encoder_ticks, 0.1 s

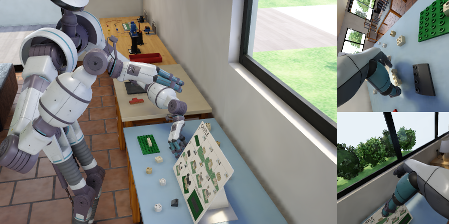R joints 19 61 32 126 -110 72 -111, 574 -440 630, 49 63 -61, 85 -52 14, 119, tips 21 -14 152, 30 130 154, 6 130 155. L joints 43 37 -58 98 73 -45 -85, 604 17 31, 50 -19 -84, 35 94 0, 53, tips 21 -8 153, 22 -109 155, 9 -54 92. Torso joints 546. Base. Camera 771 -1630 1135, -13 88 -46, 99 15 0
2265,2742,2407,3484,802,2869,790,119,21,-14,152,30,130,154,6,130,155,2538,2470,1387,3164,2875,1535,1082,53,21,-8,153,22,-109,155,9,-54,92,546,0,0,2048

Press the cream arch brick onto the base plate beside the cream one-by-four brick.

2265,2742,2407,3484,802,2869,790,119,21,-14,152,30,130,154,6,130,155,2537,2466,1386,3154,2877,1539,1074,50,21,-12,153,21,-106,155,9,-54,93,546,0,0,2048
